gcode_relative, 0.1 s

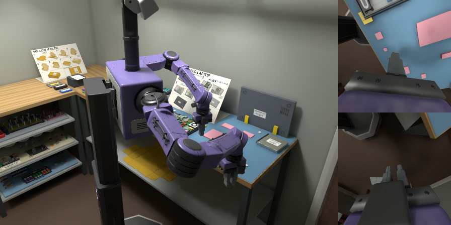R 340 -381 82, 0 0 -100, 100 -9 0, 18. L 413 14 82, 0 0 -100, 100 -9 0, 0. Base. Camera -217 -1095 840, 33 83 -45, 93 -37 1

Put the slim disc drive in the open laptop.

T2 G91 G1 X0.1 Y-0.5 Z-0.5
M100 (base) 28.4 0.0 0.0
